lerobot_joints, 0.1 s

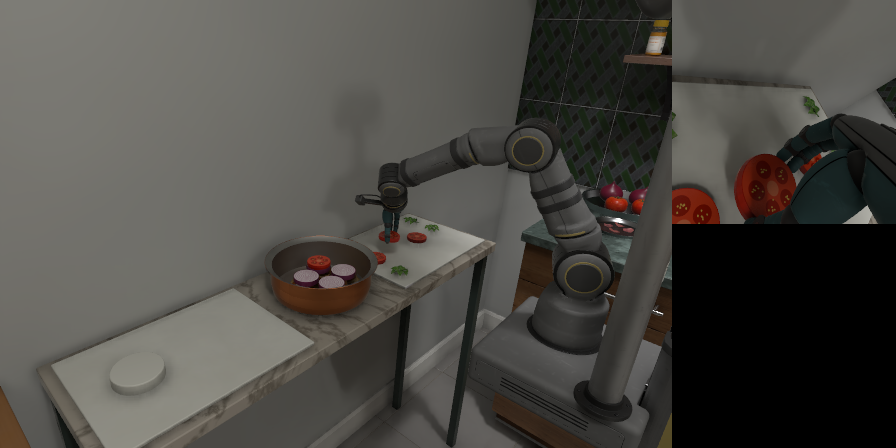R joints -22 23 -10 98 -40 57 97, 527 7 69, 1 -1 -100, 46 -89 2, 53, tips 13 7 104, 18 72 105, 4 72 105. Torso joints 452. Base. Camera -151 936 586, 63 -67 -40, -72 -69 2
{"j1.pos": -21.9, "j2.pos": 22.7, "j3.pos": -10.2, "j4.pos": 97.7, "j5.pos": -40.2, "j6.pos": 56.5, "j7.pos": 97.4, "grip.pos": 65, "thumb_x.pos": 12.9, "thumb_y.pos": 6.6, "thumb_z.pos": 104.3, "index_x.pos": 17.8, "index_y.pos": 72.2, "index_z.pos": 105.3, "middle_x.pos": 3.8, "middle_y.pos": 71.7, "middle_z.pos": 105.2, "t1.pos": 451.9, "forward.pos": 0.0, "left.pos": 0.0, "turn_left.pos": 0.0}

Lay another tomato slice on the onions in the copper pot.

{"j1.pos": -25.9, "j2.pos": 20.2, "j3.pos": -7.1, "j4.pos": 95.0, "j5.pos": -39.6, "j6.pos": 61.2, "j7.pos": 94.5, "grip.pos": 47, "thumb_x.pos": 13.0, "thumb_y.pos": 9.0, "thumb_z.pos": 104.4, "index_x.pos": 17.8, "index_y.pos": 70.7, "index_z.pos": 105.4, "middle_x.pos": 3.8, "middle_y.pos": 70.1, "middle_z.pos": 105.1, "t1.pos": 451.9, "forward.pos": -0.1, "left.pos": -0.1, "turn_left.pos": 0.0}
